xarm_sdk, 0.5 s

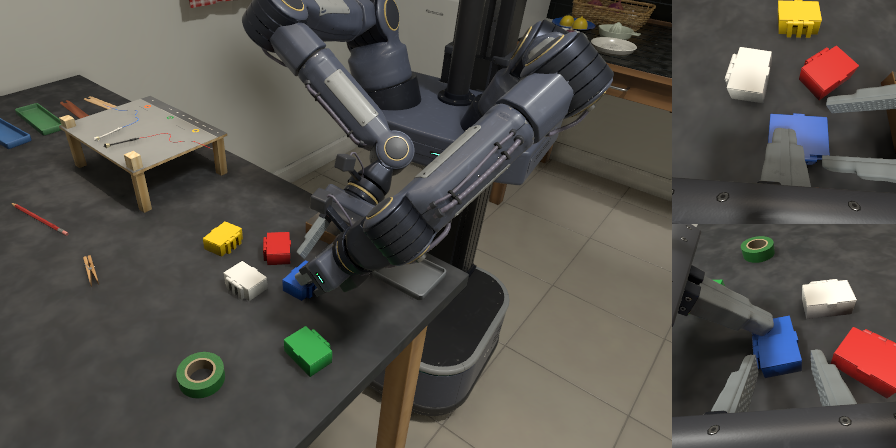R 578 31 33, 82 -12 -56, -14 -99 0, 50. L 631 47 40, -2 -69 -73, -100 4 0, 0. Camera 1122 426 603, -67 -44 -59, -57 82 2
right.set_servo_cartesian([577.5, 31.0, 33.0, -179.7, -56.0, -8.5])
right.set_gripper_position(384)
left.set_servo_cartesian([631.2, 46.7, 40.2, -179.7, -43.3, -92.3])
left.set_gripper_position(0)

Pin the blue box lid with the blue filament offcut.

right.set_servo_cartesian([589.6, 30.1, 35.0, -179.7, -55.9, -8.5])
left.set_servo_cartesian([629.5, 46.4, 36.5, -180.1, -43.0, -92.2])
